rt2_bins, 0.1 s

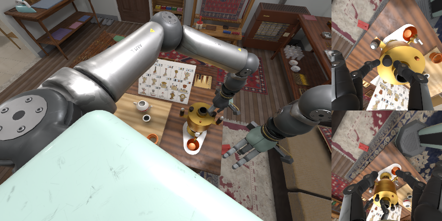R 423 -140 341, -1 0 -100, -94 35 1, 40, tips 0 -30 145, 23 103 129, 0 28 147, -23 102 129. L 559 28 272, 0 0 -100, -85 52 0, 30, tips 0 25 145, 23 -100 131, 0 -23 146, -23 -98 133. Base. Head 35 58. Camera 109 35 874, 43 31 -85, 57 -82 0

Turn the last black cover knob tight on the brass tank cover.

0 128 128 128 128 128 128 172 128 128 128 128 128 128 128 128 128 128 128 128 128 128 126 128 128 165 195 128 128 128 128 128 128 128 128 128 128 129 129 128 128 128 128 128
